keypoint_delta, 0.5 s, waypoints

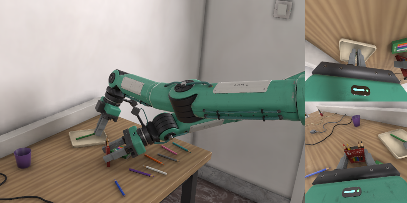R -124 612 1003, -89 41 -18, -20 0 98, 49. L -175 623 1170, -39 91 -16, 38 0 -92, 6. Camera 1448, 2 39 92, 100 -4 0

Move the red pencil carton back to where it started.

R499501502501499501501499492 L501503501503499490495499510
